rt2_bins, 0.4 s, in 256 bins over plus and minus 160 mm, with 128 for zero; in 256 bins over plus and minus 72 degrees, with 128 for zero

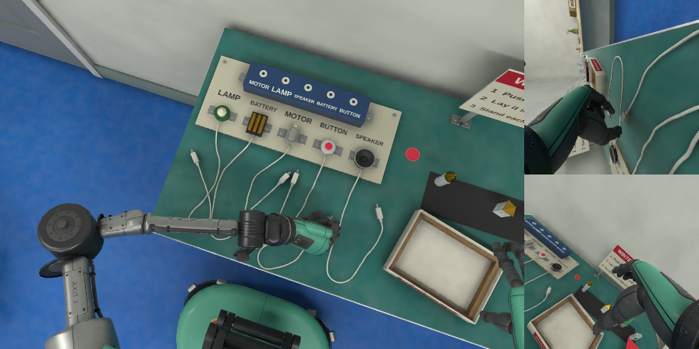R 437 -313 295, 34 6 -94, 93 16 34, 96, tips 15 -12 123, 21 106 124, 4 106 125, -13 107 122, -28 104 102. L 474 -57 37, 65 -29 -70, 42 91 1, 14, tips 15 -26 125, 16 -67 125, 6 -44 74, -10 -40 66, -22 -39 60. Base. Camera 366 48 994, 17 7 -98, 31 -95 -1

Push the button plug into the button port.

0 128 128 128 128 128 128 0 128 128 128 128 128 128 128 128 128 128 128 128 128 128 128 127 126 113 128 128 128 216 128 128 128 128 128 128 128 128 128 128 128 128 128 128 128 128 128 128
